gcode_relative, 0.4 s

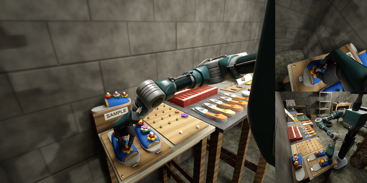R 425 191 86, 0 0 -100, 71 70 0, 2, tips 15 35 124, 16 59 125, 7 45 63, -10 43 56, -22 42 51. Base. Camera 39 289 419, 87 -38 -32, -42 -90 -10

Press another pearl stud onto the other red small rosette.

G91 G1 X0.1 Y-0.8 Z-2.7 A0.0 B0.0 C0.0 S0.0
M100 (thumb) 3.1 17.1 -9.4
M100 (index) 3.4 -16.1 -9.4
M100 (ring) 0.3 -0.5 0.9
